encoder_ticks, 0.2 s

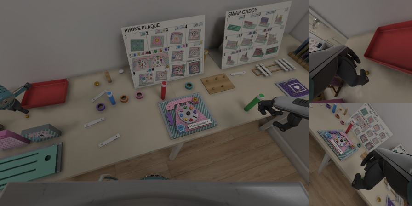R joints 41 106 -67 127 87 -21 -7, 337 -392 953, 1 0 -100, 86 50 0, 17, tips 17 24 107, 17 70 107, 6 44 74. L joints 54 70 -79 74 40 -58 99, 445 618 823, 0 0 -100, -33 -94 0, 13, tips 17 -27 106, 18 -67 108, 7 -43 74. Torso joints 346. Base. Head 0 57. Camera 125 0 1388, 54 0 -84, 0 -100 0
2510,3252,1291,3497,3034,1809,1963,17,17,24,107,17,70,107,6,44,74,2662,2842,1153,2890,2501,1394,3178,13,17,-27,106,18,-67,108,7,-43,74,346,0,0,2048,2048,2699

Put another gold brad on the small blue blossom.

2510,3252,1291,3497,3034,1809,1963,18,17,24,107,17,70,107,7,44,74,2661,2841,1153,2891,2497,1392,3181,13,17,-28,106,18,-67,108,7,-44,74,346,0,0,2048,2048,2699
